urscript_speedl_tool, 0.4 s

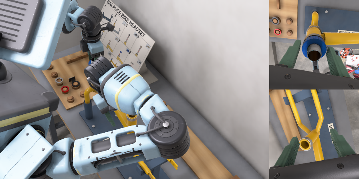R -22 941 764, 32 95 -6, -85 26 -46, 65. L -138 959 1050, 1 100 0, 43 -1 -90, 54. Base. Camera 1276, 2 73 69, 100 -2 0

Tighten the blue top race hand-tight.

speedl(in_tool([0.000, 0.000, 0.000, 0.00, 0.00, 0.00]), a=5) # right
rq_move(105) # right
speedl(in_tool([0.000, 0.000, 0.000, 0.00, 0.01, -2.04]), a=5) # left
rq_move(131) # left
set_base([0.000, 0.000, 0.000])
